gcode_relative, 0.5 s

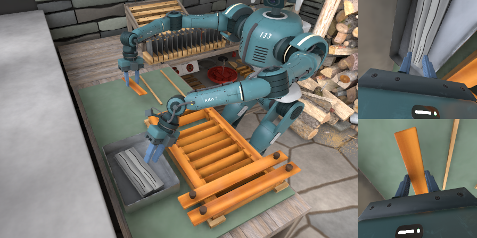R 620 -241 894, 10 12 -99, -99 -9 -11, 39. L 719 243 892, 55 13 -83, -81 -18 -56, 28. Base. Camera 883 771 1544, -34 -67 -66, -89 46 0

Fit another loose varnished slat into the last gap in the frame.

T1 G91 G1 X-26.8 Y52.4 Z17.5 A10.6 B-15.3 C17.0 S28.8
T2 G91 G1 X-48.8 Y-44.0 Z55.5 A-8.1 B8.0 C14.1 S25.8
